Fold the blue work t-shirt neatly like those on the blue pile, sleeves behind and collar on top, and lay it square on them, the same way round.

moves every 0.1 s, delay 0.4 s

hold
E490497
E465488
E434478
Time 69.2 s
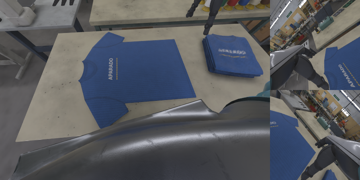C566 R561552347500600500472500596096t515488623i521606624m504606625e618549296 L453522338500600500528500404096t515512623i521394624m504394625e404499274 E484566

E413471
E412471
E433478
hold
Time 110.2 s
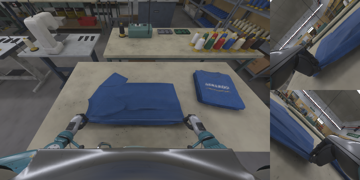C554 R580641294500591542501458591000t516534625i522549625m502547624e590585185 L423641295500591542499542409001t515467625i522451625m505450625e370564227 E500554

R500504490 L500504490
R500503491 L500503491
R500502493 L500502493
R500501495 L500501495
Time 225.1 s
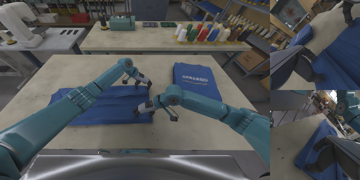C554 R513626298498600500400498500060t515509624i521584625m504584625e604581273 L514626347501600500400501500061t515491624i521415626m504415625e446577294 E500554

R500503500 L499504500m499500500
R501504500 Li501501499
Rt501501501
R501503500m500501501 Lm500500501
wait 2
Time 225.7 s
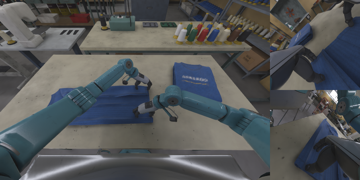C554 R513627298499600501400499500061t515508624i521584625m504584625e604582273 L514627347501600500400501500061t515491624i521416625m504416625e446578294 E500554

Rt501501500 Lt500499500
Li500500501
Ri500497500m500497500 Lt500496500i500504501m500503500
Rt500504500i500495500m500495500 Lt500494500i500506500m500505500
Rm500495500
Ri500495500m500494500 Lt500495500i500505500m500505500
Ri500495500m500494500 Lt500495500i500505500m500505500
Ri500495500m500494500 Lm500505500
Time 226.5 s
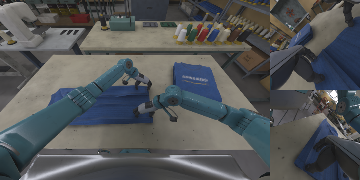C554 R513627298499600501400499500059t515509625i521583625m504583626e604582273 L514627347502600500400502500059t515491624i522418626m504417625e446578294 E500554

Rt500499500i500495500m500494500 Lt500495500i500505500m500505500
Ri500495500m500494500 L500505500t500495500i500504500m500505500
Ri500495500m500494500 Li500504500m500505500
Ri500494500m500494500 L499504500t501495500i500504500m500504500
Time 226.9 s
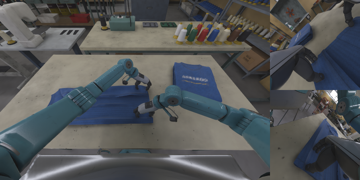C554 R513627298499600501400499500053t515510625i521578625m504577626e604582273 L514627347501600500400501500050t515488624i522424625m504423625e446578294 E500554

Ri500494500m500494500 Lt501495500i500504500m500504500
Ri500494500m500494500 Lt501494500i500504500m500504500
R501504500i500494500m500494500 Li500505500m500504500
Ri500493500m500493499 Lt500494500m500504501
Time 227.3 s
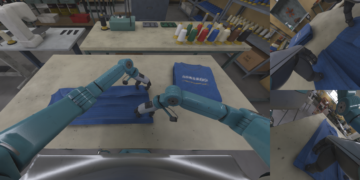C554 R513627298499600501400499500048t514508625i521573626m504570626e604582273 L514627347501600500400501500042t514486624i521428625m504428625e446578294 E500554

Ri500493500m500493499 Lt500494500i500505500m500504501
Ri500493499m500494499 Lt500494500i500505500m500504500
Ri500492499m500495500 Lt501494500i500505500m500505500
Ri500493499m500495500 Lt501494500i500505500m500505500
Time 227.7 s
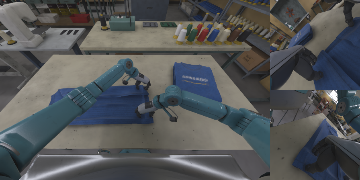C554 R513627298498600501400498500042t514508625i521566626m504564626e604582273 L514627347501600500400501500034t515482624i522433625m504433625e446578294 E500554

Ri500494500m500495500 Lt501493500i500505500m500504500
Rt501501500i500494500m500495500 Lt500493500i500506500m500505500
Ri500494500m500495500 Lt500492499i500506499m500505500
Ri500493499m500494500 Lt500497499i499507499m500505500
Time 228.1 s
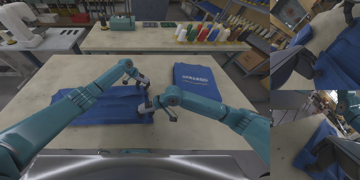C554 R513627298498600501400498500035t514508625i521559626m504557625e604582273 L514627347501600500400501500025t515478625i522438626m504438625e446578294 E500554

Ri500492498m500494500 Li499506499m500505500
Rt501518499i499491497m501496498 Li500505500m500505500
Rt502530496i498486494m501493496 L499504500i500506500m500505500
Rt503538492i497482491m501490494 Li500506499m500505500
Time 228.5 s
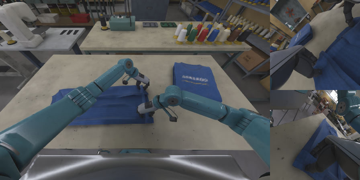C554 R513627298498600501400498500030t515508624i521554626m504551626e604582273 L514627347501600500400501500015t515473625i522444626m504444625e446578294 E500554

Rt503530491i498484491m501491495 Lt501496500m500503500
Rt503526492i499485492 Lt502485497i499508497m500503498
Rt503526492 Lt503474493i498514494m500506496
R501504500t503528491m502494497 Lt504468488i497519491m501509495
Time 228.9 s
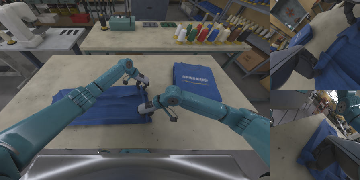C554 R513627298499600501400499500006t514523624i519543623m505545624e604582273 L514627347501600500400501500011t514474625i521449626m504449626e446578294 E500554

L499504501
Rt503528491 Lt504469488m501510495
Rm502493496 L499505500i497518491
Rt503528491
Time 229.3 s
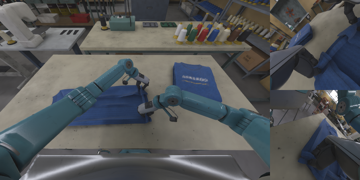C554 R513627298499600501400499500004t515525624i521543623m503544623e604582273 L514627347501600500400501500003t514470624i522453625m504451624e446578294 E500554

Lm498510495
hold
L499504501
R500503500 Lt504468488m501510495
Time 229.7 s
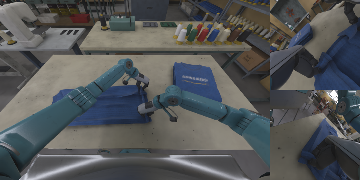C554 R513627298499600501400499500003t515526624i521543623m504544624e604582273 L514627347501600500400501500002t515470624i521453624m507452625e446578294 E500554

hold
R500504500
Lt504467487
hold
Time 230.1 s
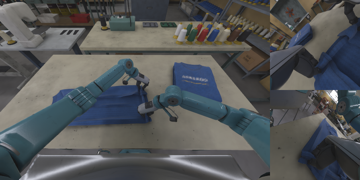C554 R513627298499600501400499500003t515526624i521543623m504545624e604582273 L514627347501600500400501500002t514470624i521453624m503453625e446578294 E500554

Li498519490
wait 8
R500503500
hold
hold
R500500500 L500501501
R500496500 L502498500
R500491500499500500500 L504492500
R500486499t503528491 L506486500
R500482499500500499500 L508482499
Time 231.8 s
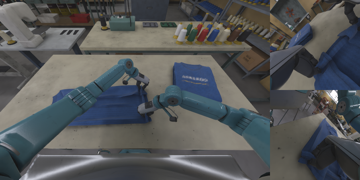C554 R513627298499600501400499500003t515526624i521544623m504545624e604582273 L514627347501600500400501500002t514470625i521453625m502453625e446577294 E500554

R501480499 L510479499500501501500e503488507
R501478499t503528490 L510478500e501485509
R502478499499500499500 L509478500499500500500e501487507
R505478499 L509478499499500499500e503489505
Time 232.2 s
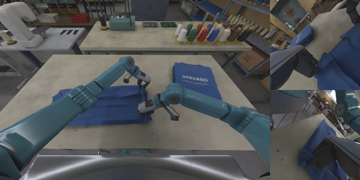C554 R513622298499600500400499500003t515527624i521544623m504545624e604581274 L516622347501600500400501500002t514469625i521452625m502453625e447576295 E500554

R507478499500500499500 L510477499500500498500e501488505
R510478500 L510478499e500486506
R511478499 L509478499500500499500e501486506
R512478499499500499500 L509478499500500499500e501486506
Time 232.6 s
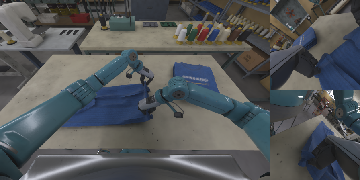C554 R514613297500600500400500500003t515527624i521544624m504545624e604577277 L520613346500600500400500501002t514469625i521452625m502453625e448571298 E500554

R511478499 L509477499499500498500e501484507
R510478500500500498500 L509477499e500482507
R510478499 L508478500500500498500e500482506
R509478499500500498500 L508478499500500498500e501485504
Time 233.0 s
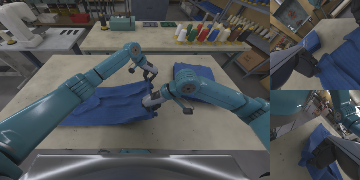C554 R518603297501600500400501501003t515527624i521544624m504545624e607572278 L524604346502600500400502501002t514469625i521452625m502453625e448566300 E500554

R509478499500500498500 L508477499500500497500e501486504
R508478500500500498500 L509478499500500497500e501484505
R508479500499500498500 L508478500500500497500e500482505
R508478500499500497500 L508477500500500497500e501481504
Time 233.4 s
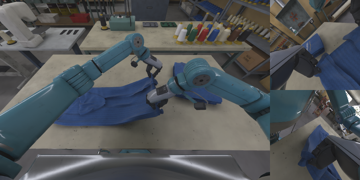C554 R523594297503600500400503501003t515527624i521544624m504545624e610567279 L528594346504600500400504501002t514469625i521452625m502453625e448559303 E500554

R508478499500500497500 L508477499500500497500e501481504
R508478499500500498500 L508477499500500497500e501482503
R508479499500500498500 L508478500e502482501
R507481500500500498500 L507480500500500498500e503482502
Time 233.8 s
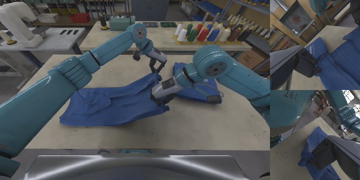C554 R527584296506600499400506501003t515527624i521544624m504545624e612561281 L532584345508600500400508501002t514469625i521452625m502453625e449551305 E500554

R506484500500500498500 L506483500500500498500e501484501
R504487500 L504488500500500498500e500487501
R503491500499500499500 L503491500e500491500
R502495500 Le500495500
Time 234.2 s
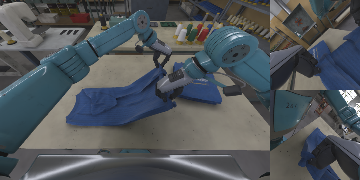C554 R530575296510600500400510501003t515527624i521544623m504545624e612556283 L535574345512599500401512501002t514469625i521452625m502453625e450543306 E500554

hold
L500500500
hold
hold
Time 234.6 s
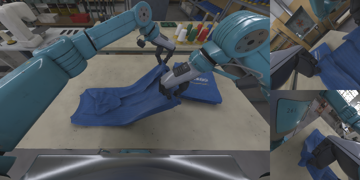C554 R532570296511599499401511501003t515527624i521544623m504545624e612552284 L537569345514599500401514501002t514469625i521452625m502453626e450537307 E500554

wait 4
B500501500
B499509500
B498522500
B498537500
B497548500
B497554499
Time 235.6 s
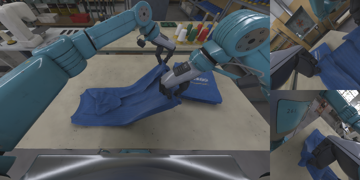C554 R532570296511599499401511501003t515527624i521544623m504545624e612552284 L537570345514599500401514501002t514469625i521452625m502453626e450537307 E500554

B497554499
B497550500
B497541500
B498528500
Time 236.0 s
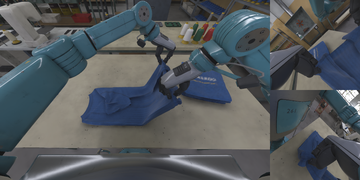C554 R532570296511599499401511501003t515527624i521544623m504545624e615552285 L537570345514599500401514501002t514469625i521452625m502453626e453537307 E500554

B499513500
hold
hold
hold
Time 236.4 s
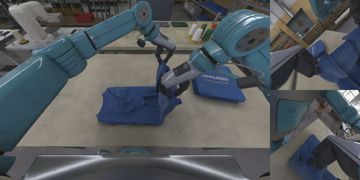C554 R532570296512599499401512501003t515527624i521544623m504545624e615552285 L537569345514599500401514501002t514469625i521452625m502453626e452537307 E500554

hold
hold
hold
hold
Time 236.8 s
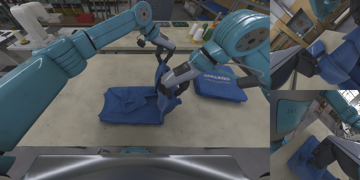C554 R532570296511599499401511501003t515527624i521544623m504545624e612552284 L537570345514599500401514501002t514469625i521452625m502453626e450537307 E500554

hold
hold
hold
hold
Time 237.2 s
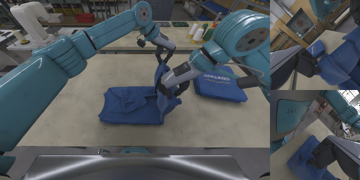C554 R532570296511599499401512501003t515527624i521544623m504545624e612552284 L537570345514599500401514501002t514469625i521452625m502453626e450537307 E500554

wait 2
R497501500500500499500 L497501500500500498500
R493503500500500497500 L493502500500500497500
R489505500500500495500 L489503500500500495500
R486506500501500494500 L486505500500500493500
R483509500501500493500 L484507499500500492500
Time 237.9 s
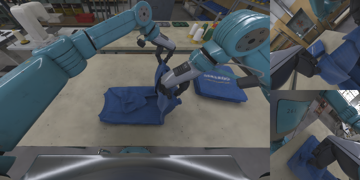C554 R532570296512599499401512501003t515527624i521544623m504545624e612552284 L537570345514599500401514501002t514469625i521452625m502453626e450537307 E500554

R482511500501500493500 L482508499500500492500
R482512500500500495500 L482510500500500493500
R483513499500500496500 L483512500500500495500
R484514499500499497500 L484513500500500496500
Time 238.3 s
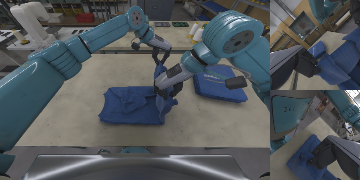C554 R528572296518598499402518501003t515527624i521544623m504545624e606551289 L533571345521598500402521501002t514469625i521452625m502453626e443541307 E500554

R484515500500500497500 L483514500499500497500
R484516500500500498500 L483516500499500497500
R485516500500500498500 L484516500500500497500
R485516500500500497500 L485517500500500496500
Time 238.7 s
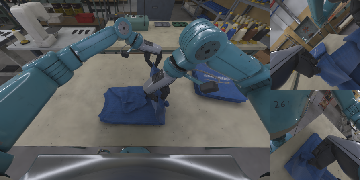C554 R521577296526597500403526501003t515527624i521544623m504545624e597552296 L526575345530595500405530501002t514469624i521452625m502452626e432549306 E500554

R485516500501500497500 L485517500500501496500e486512493
R485517500501500497500 L485517500500501497500
R485517500500500497500 L485517500500500497500
R485516500500500498500 L484517500500500497500
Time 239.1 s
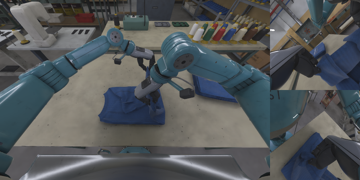C554 R514584296530595499405530501003t515527624i521544623m504545624e590555298 L519581345535594500406535500002t514469624i521452625m502452626e426555303 E500554

R484515500500500498500 L484516500500500497500
R484515500 L484515500500500498500
R484515500500500499500 L484516500500500498500
R485516500 L484515500
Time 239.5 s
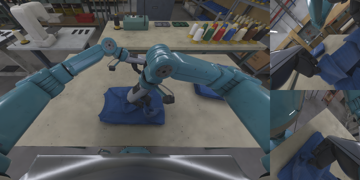C554 R508591296535594500406535501003t515527624i521544623m504545624e582558300 L513588345540592500408540501002t514469624i521452625m502452626e420561300 E500554

R485515500500500499500 L485515500500500499500
R485515500 L484515501500500499500
R484515500501500499500 L484515500
R484515500 L484515500500500498500
